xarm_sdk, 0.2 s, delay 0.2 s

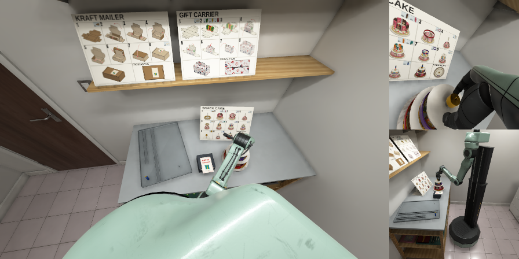R 203 -580 1000, 0 -1 -100, 1 -100 1, 28, tips 21 25 149, 20 93 150, 8 52 90, -13 48 80. Base. Head -43 52. Camera 86 -51 1761, 45 -42 -79, -68 -73 0
arm.set_servo_cartesian([202.6, -580.2, 1000.1, 179.5, 0.1, 0.7])
arm.set_gripper_position(206)
arm.move_thumb(20.6, 25.4, 148.8)
arm.move_index(19.9, 92.7, 150.1)
arm.move_middle(7.5, 52.1, 89.5)
arm.move_ring(-13.3, 48.1, 79.6)
base.move(0.0, 0.0, 0.0)
head.move(-42.9, 51.9)

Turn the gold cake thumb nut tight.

arm.set_servo_cartesian([195.6, -594.6, 999.5, 179.9, 0.2, 0.7])
arm.set_gripper_position(188)
arm.move_thumb(19.3, 25.1, 148.7)
arm.move_index(19.0, 87.6, 149.9)
arm.move_middle(7.4, 52.2, 89.7)
arm.move_ring(-13.3, 48.1, 79.1)
